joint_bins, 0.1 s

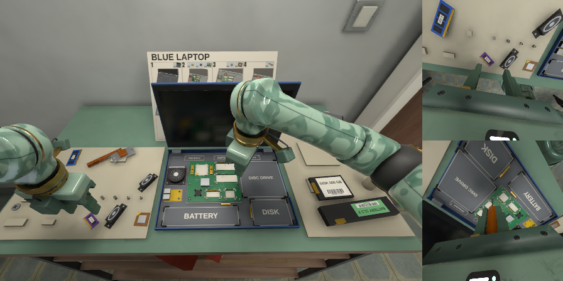R joints 70 24 -65 111 124 -140 -106, 423 -83 105, 1 1 -100, -84 54 0, 16. L joints 105 74 -112 136 108 -93 88, 333 296 82, 0 0 -100, -5 -100 0, 47. Torso joints 323. Base. Head -1 47. Camera 151 -1 508, 68 -1 -73, -1 -100 0

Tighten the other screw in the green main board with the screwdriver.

126 128 128 128 126 129 125 24 128 128 128 128 128 128 128 109 128 128 128 128 128 128
